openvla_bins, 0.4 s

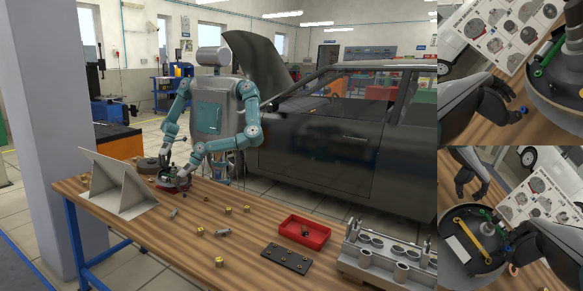R -305 120 1587, 0 95 31, -44 28 -85, 6, tips 15 36 123, 24 58 125, 5 57 125. L -180 222 1443, -1 95 31, 76 -20 61, 30, tips 15 -24 124, 24 -69 125, 7 -69 125. Base. Camera 715, 1 -95 -31

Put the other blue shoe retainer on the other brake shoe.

127 130 128 126 128 128 0 128 128 128 128 128 128 128 128 128 128 146 136 126 128 128 80 128 128 128 128 128 128 128 128 128 128 128 128
